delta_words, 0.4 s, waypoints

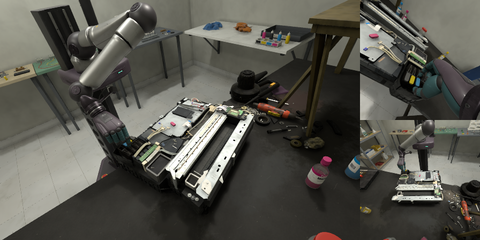R -261 472 476, 14 98 -12, 75 -18 -63, 20, tips 15 22 125, 15 71 126, 7 43 73, -10 41 65, -21 39 59. Base. Camera 583, -7 63 78, 99 11 0

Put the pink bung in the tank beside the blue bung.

R right 9 up 17 away 5 cw 1 close 1t500501500i500500500m500500500r499500500l500500500 B500500500
